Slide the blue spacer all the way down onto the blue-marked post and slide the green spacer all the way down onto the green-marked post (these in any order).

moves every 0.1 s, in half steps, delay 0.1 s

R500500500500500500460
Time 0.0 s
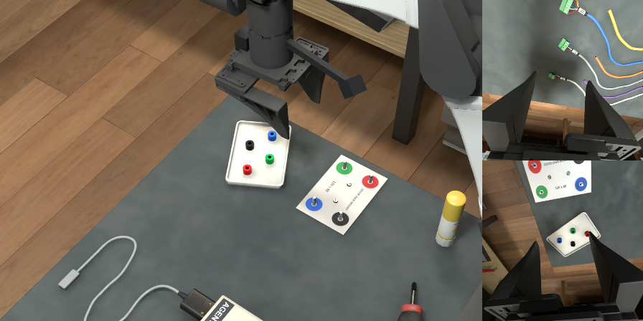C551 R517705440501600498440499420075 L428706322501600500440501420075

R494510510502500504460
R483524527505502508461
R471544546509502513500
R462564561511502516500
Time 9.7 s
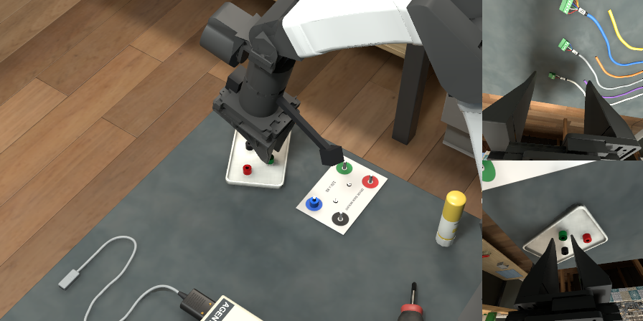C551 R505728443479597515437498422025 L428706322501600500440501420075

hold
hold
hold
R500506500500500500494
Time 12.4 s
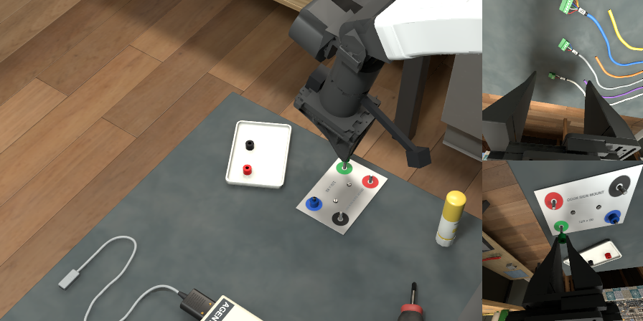C551 R533724438478596516437498422012 L428706322501600500440501420075

R497506501
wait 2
R501508498498498499500
R499512497497500498500
R502516497495500497500
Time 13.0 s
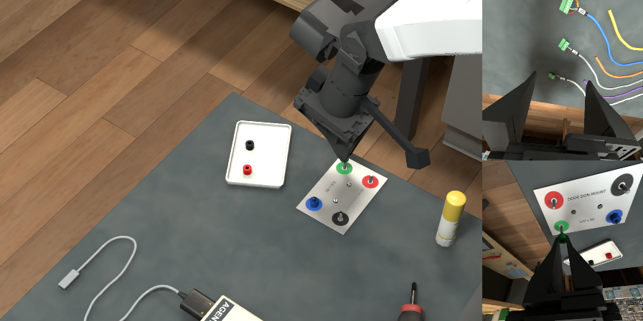C551 R532724439477596516437498422012 L428706322501600500440501420075

R502516497495500497500
R498514499499500502500
R497512501501500506500
R498520499500500504500
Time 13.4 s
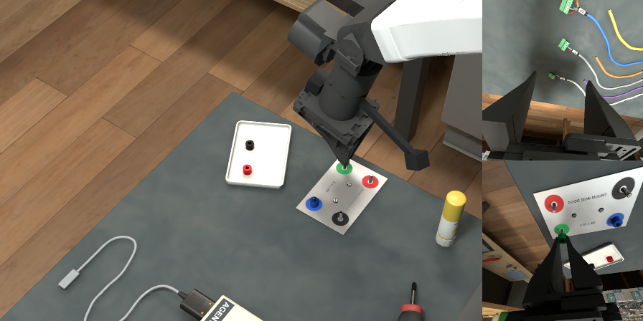C551 R532726439478596515437498422012 L428706322501600500440501420075

R502522497497500501500
R502522497496500500500
R499522497
hold
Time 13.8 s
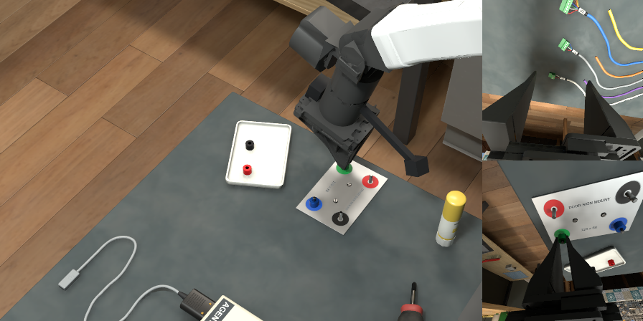C551 R533729439478596515437497423012 L428706322501600500440501420075

hold
R498506499499500502510
R498498499500500500513
R497498501
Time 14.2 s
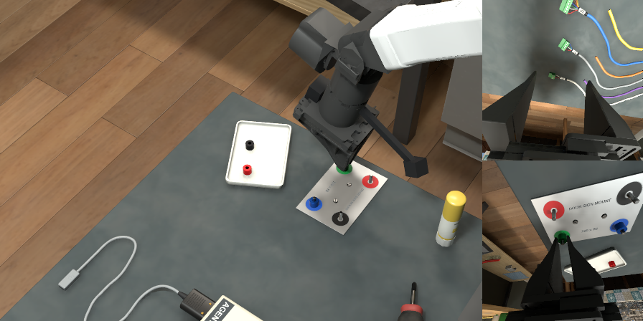C551 R532729438478596515437498422024 L428706322501600500440501420075

R499494502502500501500
R495476504502500504500
R495452504
R495422504
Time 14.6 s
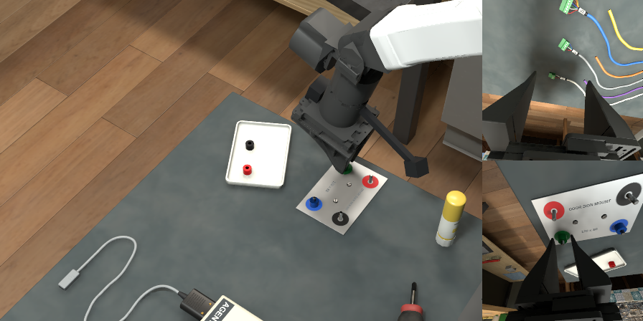C551 R533727438478596515437498422025 L428706322501600500440501420075

R495406504504500505500
R495410504
R499426502
R502452501
